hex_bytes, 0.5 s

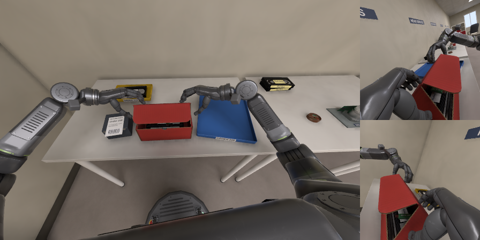R 44 372 378, -57 82 -10, -73 -45 51, 66, tips 14 7 124, 21 89 126, 4 86 125, -13 85 122, -28 88 110. L -189 371 364, 57 82 -3, -67 45 -59, 65, tips 15 -7 125, 21 -88 126, 4 -86 125, -12 -85 122, -28 -87 110. Base. Head -9 49. Camera 550, 0 78 63, 100 0 0

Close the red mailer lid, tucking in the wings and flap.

8AE8477B1B09759AFC2327FC7658027FD8AC7F17FF89C8027FF89E7F77F78AE7CF8B07B37A550276050D22E7FE8AB80280A76B7FE7FF75580C7FF7658037F37527D6800800800800800
